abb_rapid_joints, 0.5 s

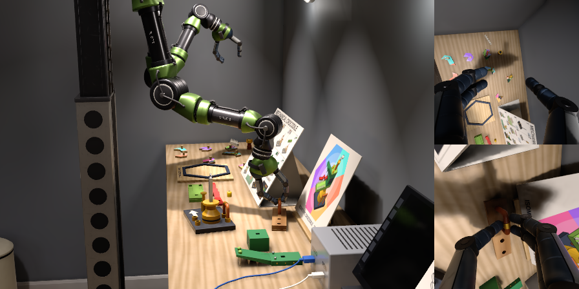R joints 24 5 76 -3 -95 -13, 477 -389 63, 42 -8 -90, 89 -18 43, 10, tips 0 -14 146, 12 13 147, -12 13 147. L joints 46 1 141 37 -92 133, 422 458 445, 33 23 -91, 93 -26 27, 63, tips 0 41 145, 12 -40 146, -12 -40 146. Torso joints 818. Base. Camera 133 -2126 650, 8 97 -23, 100 -9 -1
T_ROB_R: MoveAbsJ [24.3,4.7,75.9,-2.8,-95.0,-12.8], vmax, fine, tool0;
T_ROB_R: g_MoveTo 9.6;
T_ROB_R: Set_thumb [0.0,-14.1,146.1];
T_ROB_R: Set_index [11.5,12.5,147.2];
T_ROB_R: Set_middle [-11.5,12.5,147.1];
T_ROB_L: MoveAbsJ [45.6,0.9,140.9,37.0,-92.2,133.3], vmax, fine, tool0;
T_ROB_L: g_MoveTo 63.3;
T_ROB_L: Set_thumb [0.0,40.6,145.0];
T_ROB_L: Set_index [11.5,-39.7,146.4];
T_ROB_L: Set_middle [-11.5,-39.8,146.4];
Set_torso [817.5];
Set_base [0.0,0.0,0.0];

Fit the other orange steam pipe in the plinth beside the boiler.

T_ROB_R: MoveAbsJ [24.3,4.3,77.9,-2.8,-96.7,-13.0], vmax, fine, tool0;
T_ROB_R: g_MoveTo 0.0;
T_ROB_R: Set_thumb [0.0,0.8,139.7];
T_ROB_R: Set_index [11.5,1.3,143.0];
T_ROB_R: Set_middle [-11.5,4.7,142.8];
T_ROB_L: g_MoveTo 64.1;
T_ROB_L: Set_thumb [0.0,40.8,145.0];
T_ROB_L: Set_index [11.5,-40.0,146.4];
T_ROB_L: Set_middle [-11.5,-40.8,146.4];
